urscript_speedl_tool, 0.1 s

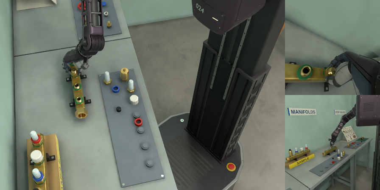R -262 1042 885, 0 100 -1, -96 1 29, 23, tips 12 21 104, 20 57 105, 5 58 105, -8 34 48, -18 34 43. Base. Camera 1123, 0 80 60, 100 0 0

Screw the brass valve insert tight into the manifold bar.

speedl(in_tool([-0.004, 0.000, 0.007, 0.00, 0.00, 1.89]), a=5)
rq_move(228)
set_thumb([0.000, 0.000, 0.000])
set_index([0.000, 0.000, 0.000])
set_middle([0.000, 0.000, 0.000])
set_ring([0.000, 0.000, 0.000])
set_little([0.000, 0.000, 0.000])
set_base([0.000, 0.000, 0.00])
